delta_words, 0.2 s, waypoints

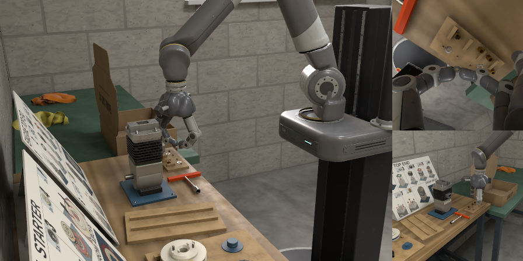R -66 463 1196, 0 100 0, -83 0 55, 5, tips 0 -16 158, 30 100 174, 0 13 160, -30 100 174. Base. Camera 1364, -1 33 95, 100 2 0

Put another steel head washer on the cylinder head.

R left 3 up 24 near 8 tipaway 1 ccw 4 close 5t500502499i500500500m500495498r500500500
